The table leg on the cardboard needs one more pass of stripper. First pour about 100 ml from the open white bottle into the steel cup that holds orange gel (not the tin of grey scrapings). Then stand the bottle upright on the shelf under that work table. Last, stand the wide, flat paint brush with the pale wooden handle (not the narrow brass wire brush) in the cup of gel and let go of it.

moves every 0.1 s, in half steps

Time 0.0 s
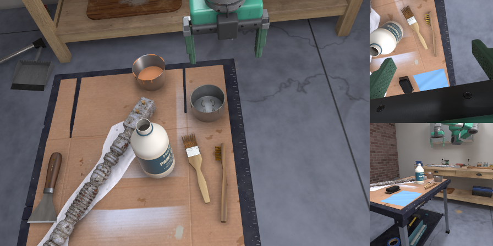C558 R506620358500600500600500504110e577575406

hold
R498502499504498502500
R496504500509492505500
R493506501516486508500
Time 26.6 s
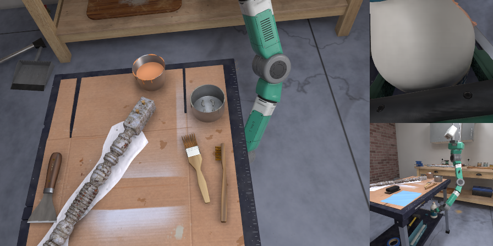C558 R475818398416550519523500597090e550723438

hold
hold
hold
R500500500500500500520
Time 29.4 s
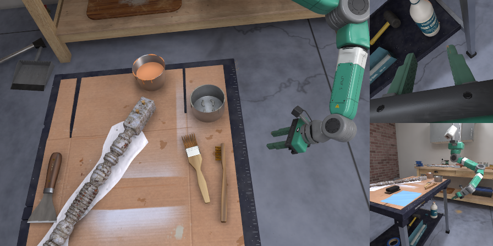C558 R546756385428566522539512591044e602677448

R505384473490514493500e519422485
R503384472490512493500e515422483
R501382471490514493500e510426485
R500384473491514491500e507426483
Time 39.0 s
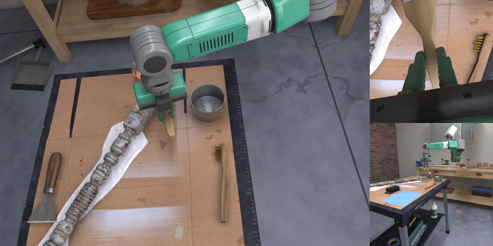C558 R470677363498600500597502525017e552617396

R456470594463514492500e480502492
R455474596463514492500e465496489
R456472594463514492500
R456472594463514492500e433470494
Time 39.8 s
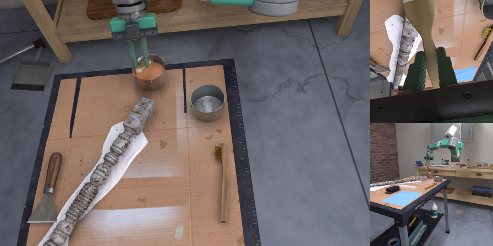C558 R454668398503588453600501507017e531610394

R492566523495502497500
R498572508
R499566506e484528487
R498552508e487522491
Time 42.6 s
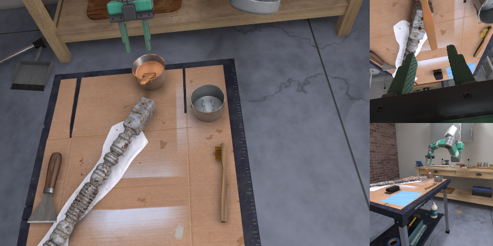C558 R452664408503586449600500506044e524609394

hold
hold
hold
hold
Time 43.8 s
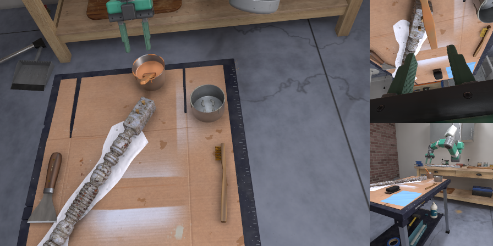C558 R452663408503586449600500506044e524608394

hold
hold
hold
hold
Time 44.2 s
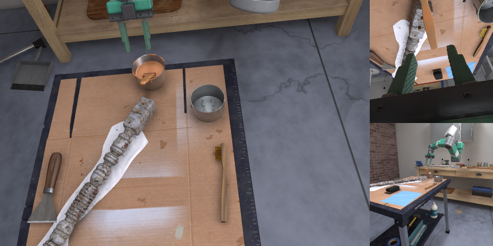C558 R452663408503586449600500506044e524608394

done
